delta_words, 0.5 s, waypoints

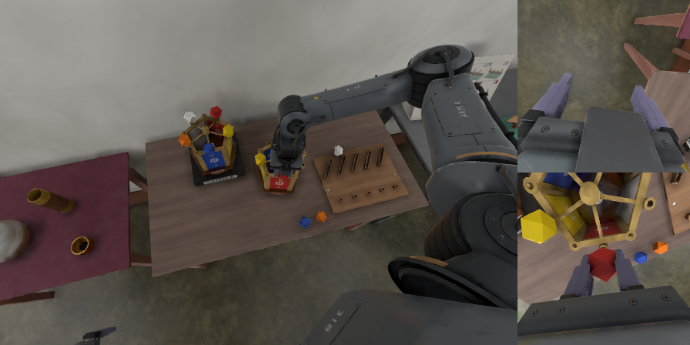R 84 724 318, 0 100 0, 100 0 -7, 35. L -414 761 -203, -1 100 0, -15 0 99, 94. Base. Camera 957, 0 92 40, 100 0 0

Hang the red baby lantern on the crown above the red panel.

R left 1 down 14 away 1 tipaway 0 close 2 L right 0 B500500500
